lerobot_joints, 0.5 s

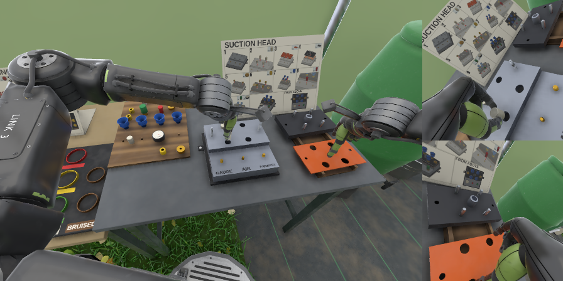R joints 109 59 -118 110 -123 66 -97, 523 -309 83, 1 1 -100, 93 -37 1, 59, tips 15 -4 124, 15 98 125, 6 44 74, -10 40 66, -21 39 60. L joints 99 27 -99 111 59 -74 80, 483 25 109, -1 1 -100, -98 19 1, 6, tips 15 -32 124, 15 -61 125, 6 -45 62, -10 -42 56, -22 -42 51. Torso joints 361. Base. Head 10 49. Camera 100 12 507, 65 12 -75, 18 -98 0
{"right_j1.pos": 109.1, "right_j2.pos": 59.4, "right_j3.pos": -118.1, "right_j4.pos": 110.4, "right_j5.pos": -123.3, "right_j6.pos": 65.7, "right_j7.pos": -97.0, "right_grip.pos": 62, "right_thumb_x.pos": 15.3, "right_thumb_y.pos": -3.6, "right_thumb_z.pos": 124.4, "right_index_x.pos": 15.4, "right_index_y.pos": 97.5, "right_index_z.pos": 125.3, "right_middle_x.pos": 6.1, "right_middle_y.pos": 43.7, "right_middle_z.pos": 74.5, "right_ring_x.pos": -9.7, "right_ring_y.pos": 40.1, "right_ring_z.pos": 66.4, "right_little_x.pos": -21.5, "right_little_y.pos": 39.0, "right_little_z.pos": 59.9, "left_j1.pos": 98.6, "left_j2.pos": 27.2, "left_j3.pos": -98.6, "left_j4.pos": 111.3, "left_j5.pos": 59.3, "left_j6.pos": -74.2, "left_j7.pos": 79.8, "left_grip.pos": 6, "left_thumb_x.pos": 14.9, "left_thumb_y.pos": -32.1, "left_thumb_z.pos": 124.2, "left_index_x.pos": 15.4, "left_index_y.pos": -61.4, "left_index_z.pos": 125.4, "left_middle_x.pos": 6.2, "left_middle_y.pos": -45.1, "left_middle_z.pos": 62.1, "left_ring_x.pos": -10.0, "left_ring_y.pos": -42.1, "left_ring_z.pos": 56.1, "left_little_x.pos": -21.9, "left_little_y.pos": -41.9, "left_little_z.pos": 50.9, "t1.pos": 361.5, "forward.pos": 0.0, "left.pos": 0.0, "turn_left.pos": 0.0, "pan.pos": 10.3, "tilt.pos": 48.9}

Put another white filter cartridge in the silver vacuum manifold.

{"right_j1.pos": 109.1, "right_j2.pos": 59.4, "right_j3.pos": -118.1, "right_j4.pos": 110.4, "right_j5.pos": -123.3, "right_j6.pos": 65.7, "right_j7.pos": -97.0, "right_grip.pos": 62, "right_thumb_x.pos": 15.4, "right_thumb_y.pos": -3.7, "right_thumb_z.pos": 124.4, "right_index_x.pos": 15.5, "right_index_y.pos": 97.6, "right_index_z.pos": 125.3, "right_middle_x.pos": 6.1, "right_middle_y.pos": 43.7, "right_middle_z.pos": 74.8, "right_ring_x.pos": -9.7, "right_ring_y.pos": 40.9, "right_ring_z.pos": 66.3, "right_little_x.pos": -20.5, "right_little_y.pos": 39.0, "right_little_z.pos": 59.9, "left_j1.pos": 97.1, "left_j2.pos": 26.7, "left_j3.pos": -99.3, "left_j4.pos": 111.0, "left_j5.pos": 57.1, "left_j6.pos": -73.5, "left_j7.pos": 80.8, "left_grip.pos": 0, "left_thumb_x.pos": 16.7, "left_thumb_y.pos": -48.6, "left_thumb_z.pos": 119.0, "left_index_x.pos": 17.3, "left_index_y.pos": -46.9, "left_index_z.pos": 120.1, "left_middle_x.pos": 6.1, "left_middle_y.pos": -45.1, "left_middle_z.pos": 62.1, "left_ring_x.pos": -10.5, "left_ring_y.pos": -41.5, "left_ring_z.pos": 56.8, "left_little_x.pos": -21.6, "left_little_y.pos": -41.9, "left_little_z.pos": 50.8, "t1.pos": 361.5, "forward.pos": 0.1, "left.pos": 0.0, "turn_left.pos": 0.0, "pan.pos": 10.3, "tilt.pos": 48.9}
